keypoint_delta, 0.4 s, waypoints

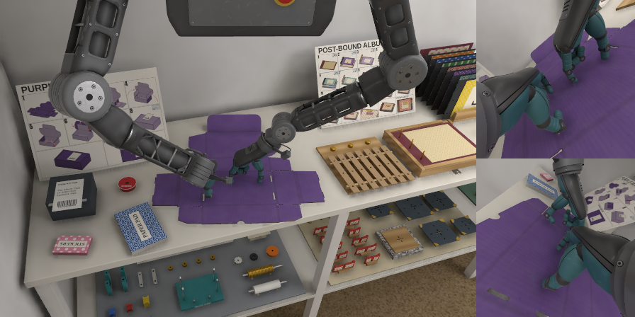R 48 891 909, 0 100 0, -100 0 -7, 50, tips 16 3 124, 15 91 125, 6 44 74, -10 40 67. L -60 893 879, 2 99 10, -8 10 -99, 27, tips 17 -18 106, 16 -77 107, 6 -44 74, -10 -41 66. Base. Camera 908, 2 66 75, 100 -3 0

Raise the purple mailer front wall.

R502512500484500498514499502t504513500i499499501m500500499r500500500 L530499441499501495500500504t500500500m500500500r500500500 B500500500
